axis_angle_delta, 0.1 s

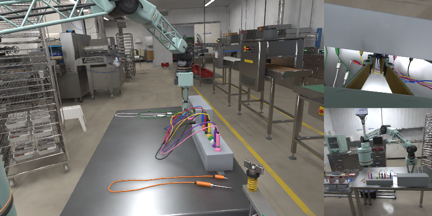R 770 -732 71, 0 1 -100, -100 0 0, 12. Base. Camera -520 -577 473, 96 -1 -27, -3 -100 -6

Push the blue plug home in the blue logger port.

position: 0.0 -0.3 0.0; rotation: -0.98 -0.02 -0.18 0.3; gripper: 0.0
base: 0.0 0.0 0.0
